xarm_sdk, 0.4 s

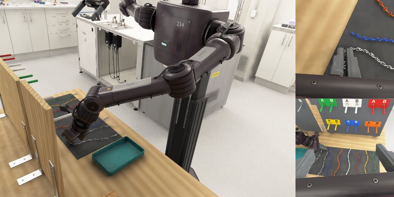R 387 -315 464, 78 18 -60, 21 -98 -2, 110. L 599 -88 15, 18 -47 -86, -93 -36 0, 4. Base. Camera 869 604 635, -62 -61 -49, -73 67 9
right.set_servo_cartesian([387.1, -315.3, 464.0, -178.6, -52.8, 11.3])
right.set_gripper_position(850)
left.set_servo_cartesian([598.9, -88.2, 15.4, 180.0, -30.2, -69.1])
left.set_gripper_position(31)
base.move(0.0, 0.0, 0.0)

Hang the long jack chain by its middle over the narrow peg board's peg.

right.set_servo_cartesian([387.2, -315.3, 463.9, -178.7, -52.8, 11.4])
left.set_servo_cartesian([597.5, -87.7, 15.4, 179.9, -30.2, -69.1])
left.set_gripper_position(0)
base.move(-0.1, 0.0, 0.0)
